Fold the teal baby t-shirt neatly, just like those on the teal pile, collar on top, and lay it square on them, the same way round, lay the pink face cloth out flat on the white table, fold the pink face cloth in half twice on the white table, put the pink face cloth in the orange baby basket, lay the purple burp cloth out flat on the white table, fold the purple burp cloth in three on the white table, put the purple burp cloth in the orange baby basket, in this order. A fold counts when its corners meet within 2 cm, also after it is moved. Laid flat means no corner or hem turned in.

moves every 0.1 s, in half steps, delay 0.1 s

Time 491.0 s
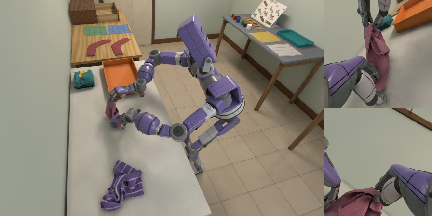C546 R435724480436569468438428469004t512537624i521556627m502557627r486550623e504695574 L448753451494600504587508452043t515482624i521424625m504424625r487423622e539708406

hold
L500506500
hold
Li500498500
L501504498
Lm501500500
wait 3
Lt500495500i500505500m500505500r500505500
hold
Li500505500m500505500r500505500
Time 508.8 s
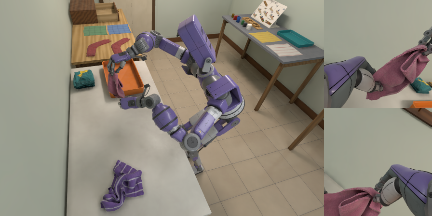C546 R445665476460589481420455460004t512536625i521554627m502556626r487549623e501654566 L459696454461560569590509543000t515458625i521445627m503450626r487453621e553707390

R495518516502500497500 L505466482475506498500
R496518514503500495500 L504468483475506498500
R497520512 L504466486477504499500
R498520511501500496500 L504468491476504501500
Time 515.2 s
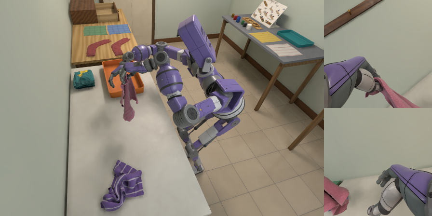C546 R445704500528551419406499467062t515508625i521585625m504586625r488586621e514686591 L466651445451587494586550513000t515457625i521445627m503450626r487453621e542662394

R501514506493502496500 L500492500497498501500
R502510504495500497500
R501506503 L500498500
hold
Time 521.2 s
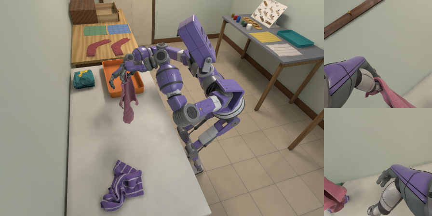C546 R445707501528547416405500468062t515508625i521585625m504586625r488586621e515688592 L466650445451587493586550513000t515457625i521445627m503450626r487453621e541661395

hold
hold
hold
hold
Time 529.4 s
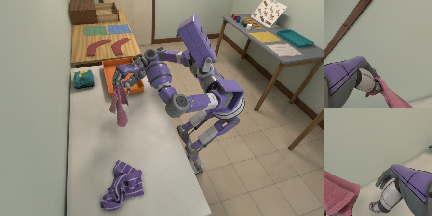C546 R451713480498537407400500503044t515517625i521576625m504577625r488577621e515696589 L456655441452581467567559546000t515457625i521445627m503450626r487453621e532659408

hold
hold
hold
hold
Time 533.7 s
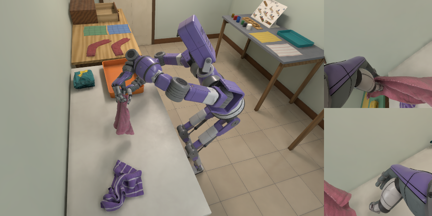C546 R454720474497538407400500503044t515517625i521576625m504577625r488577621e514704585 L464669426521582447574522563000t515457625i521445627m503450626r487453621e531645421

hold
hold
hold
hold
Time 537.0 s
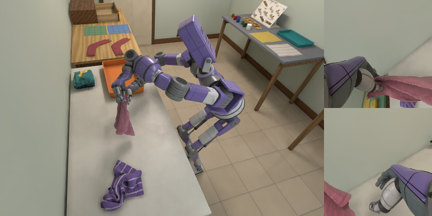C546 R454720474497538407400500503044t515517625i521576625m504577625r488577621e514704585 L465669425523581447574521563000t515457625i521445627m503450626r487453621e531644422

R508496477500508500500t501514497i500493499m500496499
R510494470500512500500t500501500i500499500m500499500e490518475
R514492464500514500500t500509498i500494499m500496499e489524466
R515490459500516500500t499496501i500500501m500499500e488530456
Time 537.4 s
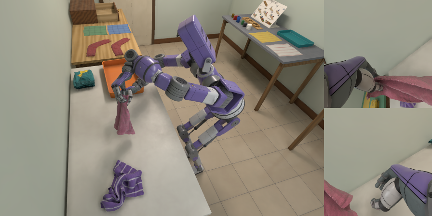C546 R456720470492538408400500508030t516527623i521571625m504573625r488572621e513707581 L465669425523581447574521563000t515457625i521445627m503450626r487453621e531644422

R516492458500518500500m500498500e488536449
R514490457500520500500e486534441
R514494457500520500500e487532439
R513494454500522500500i500500499
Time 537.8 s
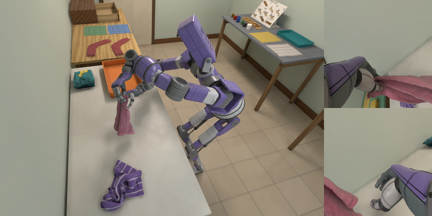C546 R458718462481538409402500521033t515523624i521571626m504571625r488572621e510714571 L464669425523581447574521563000t515457625i521445627m503450626r487453621e531644422

R514494457500522500500
R514494457500522500500
R513494454500524500500
R513494454500524500500e495516416
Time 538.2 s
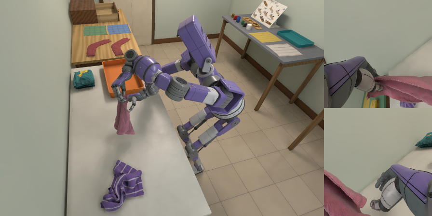C546 R460716453467538414407500536033t515523624i521571625m504571625r488572621e509720556 L465669425523581447574521563000t515457625i521445627m503450626r487453621e531644422

R512494460500522500500e497510424
R508496465500520500500e500508431
R506498473500516500500e502506446
R506496480500512500500
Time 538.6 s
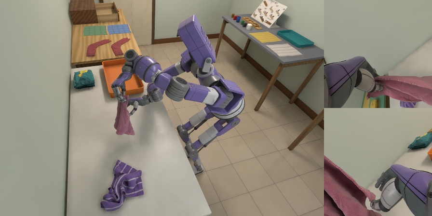C546 R462715444453538420414500550033t515523624i521571625m504571625r488572621e508723540 L465669425523581447574521563000t515457625i521445627m503450626r487453621e531644422

R502498489
R501500496500502500500
hold
hold
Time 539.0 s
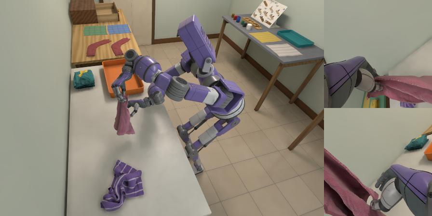C546 R463715442449538423417500555033t515523624i521571625m504571625r488572621e508724535 L465669425523581447574521563000t515457625i521445627m503450626r487453621e531644422

hold
hold
hold
hold
hold
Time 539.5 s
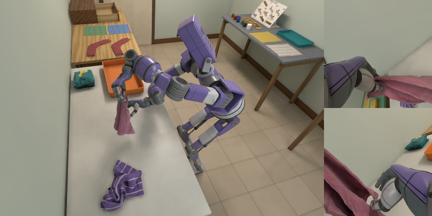C546 R463715442449538423417500555033t515523624i521571625m504571625r488572621e508724535 L465669425523581447574521563000t515457625i521445627m503450626r487453621e531644422

hold
hold
hold
hold
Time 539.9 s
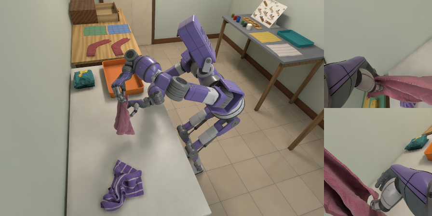C546 R463715442449538423417500555033t515523624i521571625m504571625r488572621e508724535 L465669425523581447574521563000t515457625i521445627m503450626r487453621e531644422

hold
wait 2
R498500499
R497500498
R494500494
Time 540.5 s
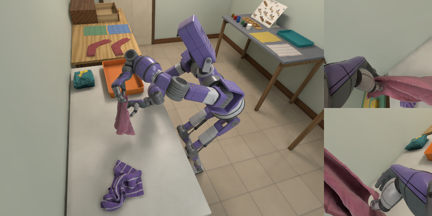C546 R463715442449538423417500555033t515523624i521571625m504571625r488572621e508724535 L465669425523581447574521563000t515457625i521445627m503450626r487453621e531644422

R494498491
R490498489
R488500490
R485500493
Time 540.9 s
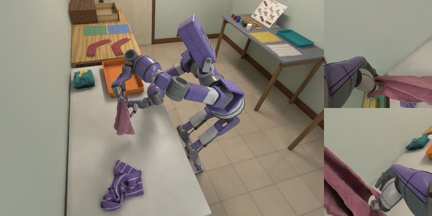C546 R461715440449538423416500555033t515523624i521571625m504571625r488572621e508723533 L465669425523581447574521563000t515457625i521445627m503450626r487453621e531644422

R487500494
R486500496
R484500495
R484500495
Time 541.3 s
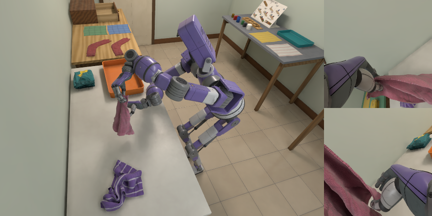C546 R458715439449538423416500555033t515523624i521571625m504571625r488572621e508723532 L465669425523581447574521563000t515457625i521445627m503450626r487453621e531644422

R484500495e493490496
R486500496
R488500497
R491500496
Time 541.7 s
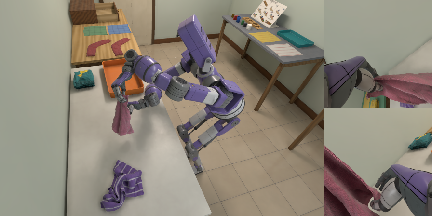C546 R455715438449538423417500555033t515523624i521571625m504571625r488572621e507721531 L465669425523581447574521563000t515457625i521445627m503450626r487453621e531644422

R492500497
hold
hold
hold
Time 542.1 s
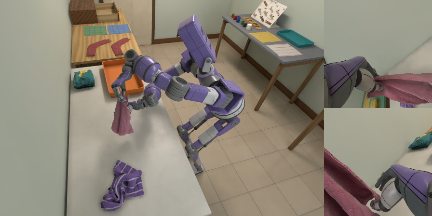C546 R453715437449538423417500555033t515523624i521571625m504571625r488572621e507721531 L465669425523581447574521563000t515457625i521445627m503450626r487453621e531644422

hold
hold
hold
hold
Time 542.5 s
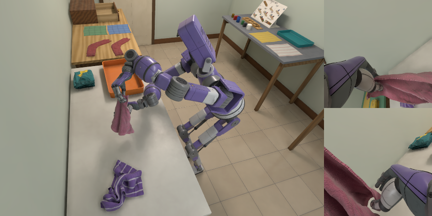C546 R453715437449538423417500555033t515523624i521571625m504571625r488572621e507721531 L465669425523581447574521563000t515457625i521445627m503450626r487453621e531644422

hold
hold
hold
hold
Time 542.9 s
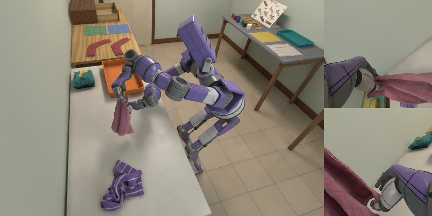C546 R453715437449538423417500555033t515523624i521571625m504571625r488572621e507721531 L465669425523581447574521563000t515457625i521445627m503450626r487453621e531644422

hold
hold
hold
hold
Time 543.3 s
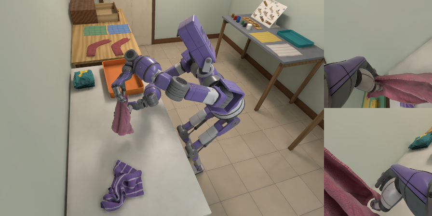C546 R453715437449538423417500555033t515523624i521571625m504571625r488572621e507721531 L465669425523581447574521563000t515457625i521445627m503450626r487453621e531644422

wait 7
Rt500501500i500501500
Rt500505500i500496500m500496500r500495500
hold
Rt500505500m500496500r500495500
Rt500504500i500496500m500496500r500495500
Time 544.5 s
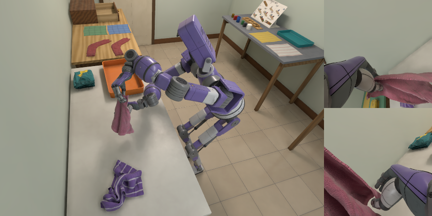C546 R453715437449538423417500555025t515527624i521568625m504568625r488568621e507721531 L465669425523581447574521563000t515457625i521445627m503450626r487453621e531644422

Rt500504500m500496500r500495500
Rt500504500i500496500m500496500r500495500
Rt500504500i500496500m500495500r500495500
Rt500504500i500496500m500496500r500495500
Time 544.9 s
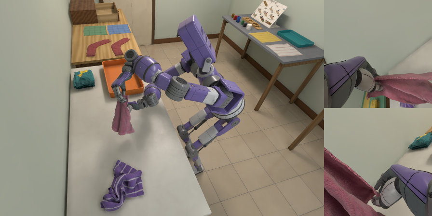C546 R453715437449538423417500555016t515532624i521564625m504563625r488562621e507721531 L465669425523581447574521563000t515457625i521445627m503450626r487453621e531644422

Rt500504500i500496500m500495500r500495500
Rt500504500i500496500m500495500r500495500
Rt500505500i500496500m500495500r500495500
Rt500505500i500496500m500495500r500495500
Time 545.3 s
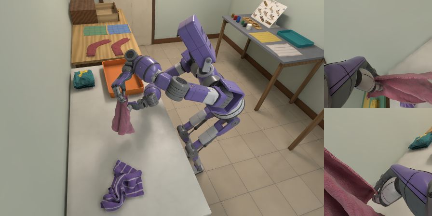C546 R453715437449538423417500555006t515537624i521559625m504557625r488556622e507721531 L465669425523581447574521563000t515457625i521445627m503450626r487453621e531644422

Rt500505500i500496500m500495500r500495500
Rt500505500i500496500m500495500r500495500
Rt500506500i500495500m500495500r500495500
Rt500506500i500494500m500495500
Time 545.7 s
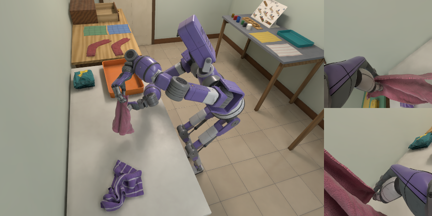C546 R453715437449538423417500555000t515541625i521556626m504551625r488550622e507721531 L465669425523581447574521563000t515457625i521445627m503450626r487453621e531644422

Rt500506499i500493499
Ri500492498
Rt502519494i499489496m500495497
Rt503531487i498484493m501491495
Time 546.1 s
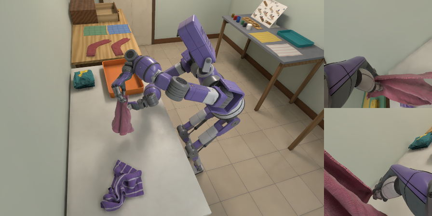C546 R453715437449538423417500555000t515542626i522551626m504549626r488547622e507721531 L465669425523581447574521563000t515457625i521445627m503450626r487453621e531644422

Rt505539480i497480490m501489493
hold
Rt505532482i494483491
Rt505531483i496481491
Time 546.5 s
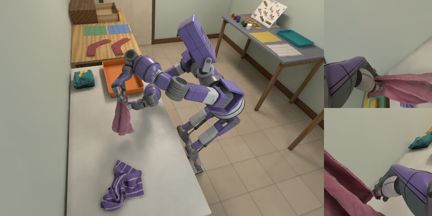C546 R453715437449538423417500555000t514550623i522550625m506550626r488547622e507721531 L465669425523581447574521563000t515457625i521445627m503450626r487453621e531644422

hold
hold
Ri496481490
hold
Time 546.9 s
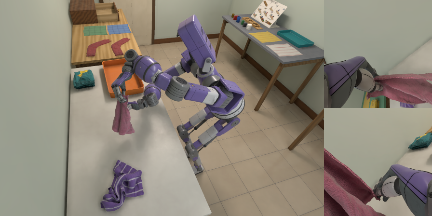C546 R453715437449538423417500555000t515550623i523550626m506550626r488547622e507721531 L465669425523581447574521563000t515457625i521445627m503450626r487453621e531644422

hold
hold
hold
hold
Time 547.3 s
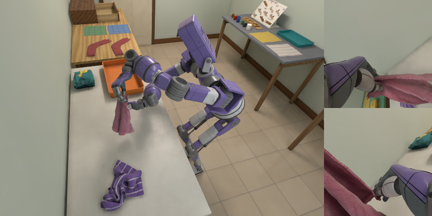C546 R453715437449538423417500555000t514550623i522550625m506550626r488547622e507721531 L465669425523581447574521563000t515457625i521445627m503450626r487453621e531644422

hold
hold
hold
hold
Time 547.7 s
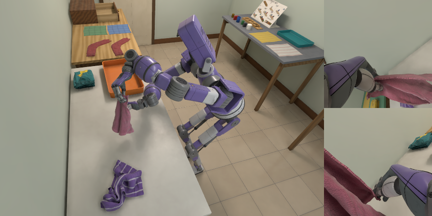C546 R453715437449538423417500555000t514550623i522550625m506550626r488547622e507721531 L465669425523581447574521563000t515457625i521445627m503450626r487453621e531644422

hold
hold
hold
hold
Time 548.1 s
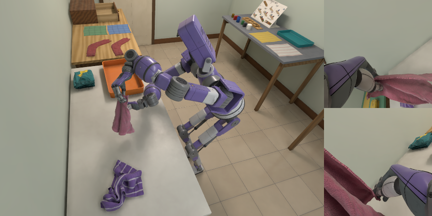C546 R453715437449538423417500555000t514550623i522550625m506550626r488547622e507721531 L465669425523581447574521563000t515457625i521445627m503450626r487453621e531644422

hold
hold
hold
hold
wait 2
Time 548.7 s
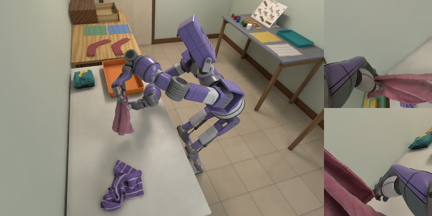C546 R453715437449538423417500555000t514550623i522550625m506550626r488547622e507721531 L465669425523581447574521563000t515457625i521445627m503450626r487453621e531644422

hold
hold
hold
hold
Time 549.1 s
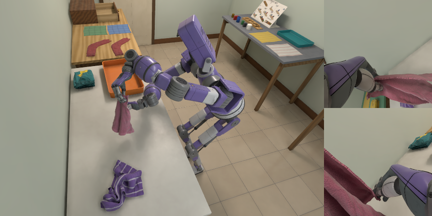C546 R453715437449538423417500555000t514550623i522550625m506550626r488547622e507721531 L465669425523581447574521563000t515457625i521445627m503450626r487453621e531644422

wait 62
Rt505530484i497482491
Rt503516492i498492496m499495496r499506501
Rt501491500i500509501m498509499r499513501
Rt502480501i500514501m499514500r500516500
Rt501476501i499511499m499516500r500516499
Rt500479501i499510499
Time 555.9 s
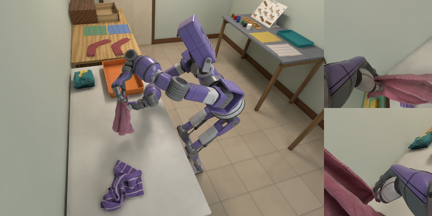C546 R453715437449538423417500555005t515540624i522560626m504560625r487561622e507721531 L465669425523581447574521563000t515457625i521445627m503450626r487453621e531644422

Rt499490501i499506500r500506500
Rm500502500
hold
Ri500501500
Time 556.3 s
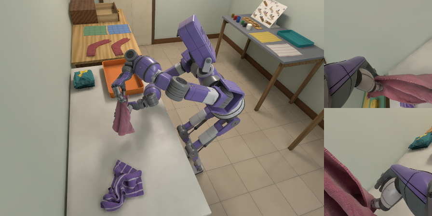C546 R453715437449538423417500555027t515525625i521568626m504568625r487569622e507721531 L465669425523581447574521563000t515457625i521445627m503450626r487453621e531644422

hold
hold
hold
hold
